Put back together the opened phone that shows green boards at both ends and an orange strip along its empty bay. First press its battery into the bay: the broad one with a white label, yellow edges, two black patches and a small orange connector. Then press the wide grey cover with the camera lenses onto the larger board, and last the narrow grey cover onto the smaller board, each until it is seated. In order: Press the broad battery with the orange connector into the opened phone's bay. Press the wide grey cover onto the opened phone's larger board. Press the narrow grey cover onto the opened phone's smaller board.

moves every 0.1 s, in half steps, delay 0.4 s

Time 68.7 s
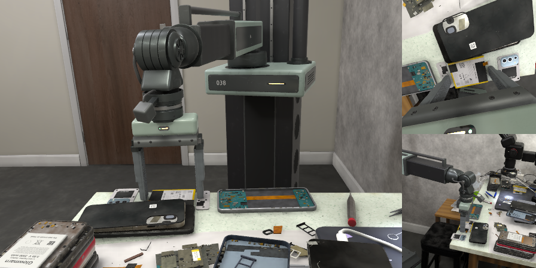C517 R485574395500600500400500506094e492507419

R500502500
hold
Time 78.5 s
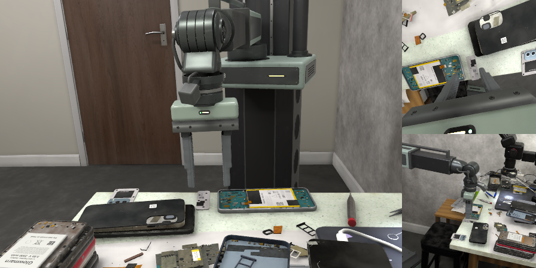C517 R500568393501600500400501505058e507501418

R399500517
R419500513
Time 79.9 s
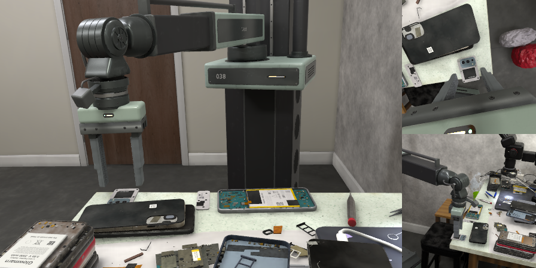C517 R461570399500600500400500506058e471502422

hold
hold
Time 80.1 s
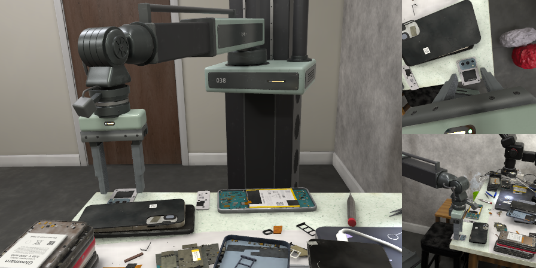C517 R461573399500600500400500506058e471505422

hold
R500500500
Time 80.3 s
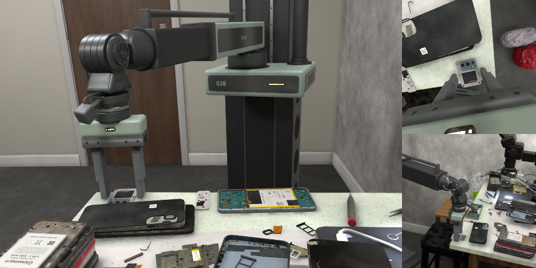C517 R461575399500600500400500506058e471508422

hold
hold
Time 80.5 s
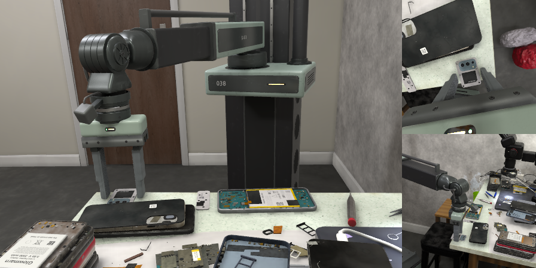C517 R461575399500600500400500506058e471508422

R500502500500500500485
hold
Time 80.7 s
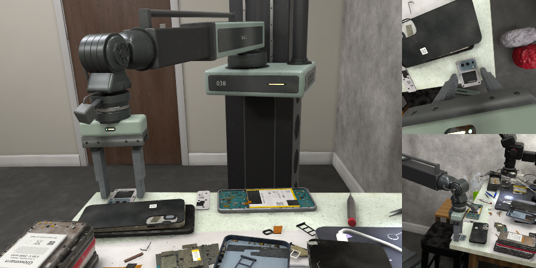C517 R461575399500600500400500506058e471508422

R500500500
hold
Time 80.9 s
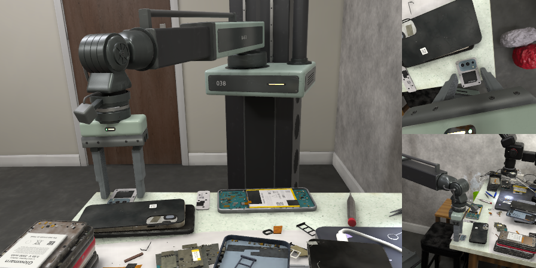C517 R461575399500600500400500506058e471508422

hold
hold
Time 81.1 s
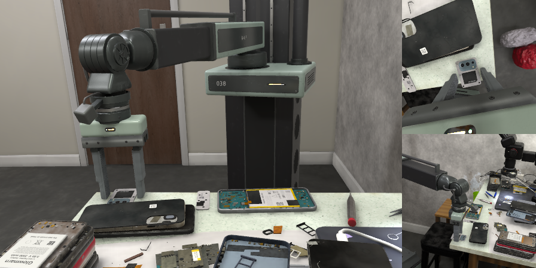C517 R461575399500600500400500506058e471508422

R500498500500500500492
hold
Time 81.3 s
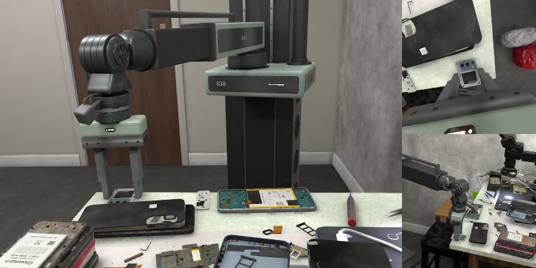C517 R461575399500600500400500506049e471508422

hold
hold
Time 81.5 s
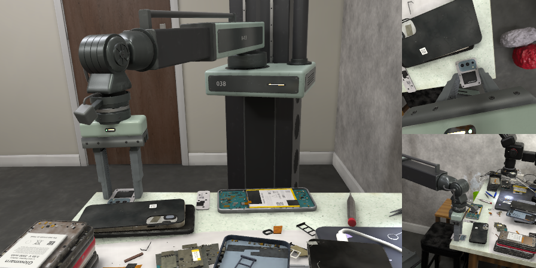C517 R461575399500600500400500506049e471508422

R500494500
R500482500e500482500
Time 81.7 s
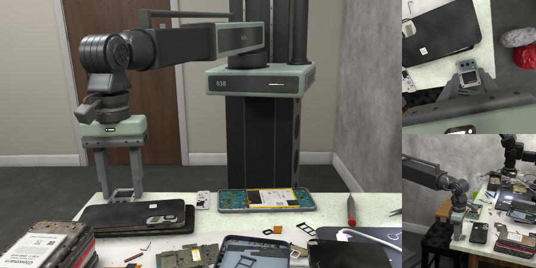C517 R461575399500600500400500506049e471508422

R500466500e500468500
R500462500e500462500
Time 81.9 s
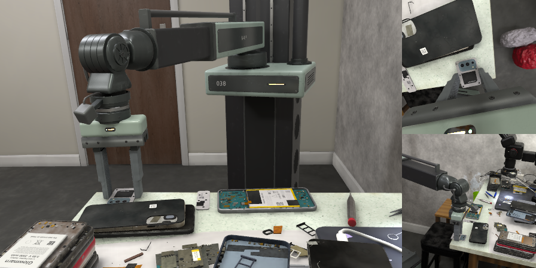C517 R461575399500600500400500506049e471508422

R500470500e500470500
R500486500e500486500
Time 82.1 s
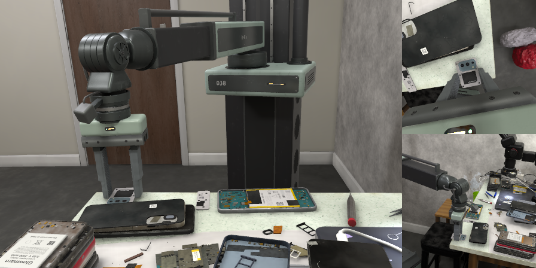C517 R461574399500600500400500506049e471508422

hold
hold
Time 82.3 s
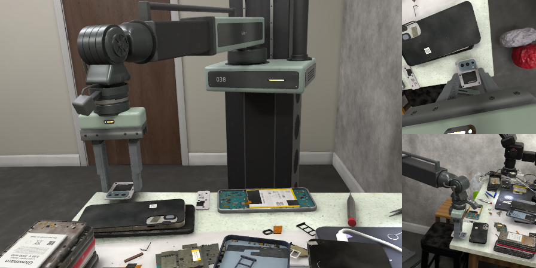C517 R461570399500600500400500506049e471504422

R524500496
R550500491
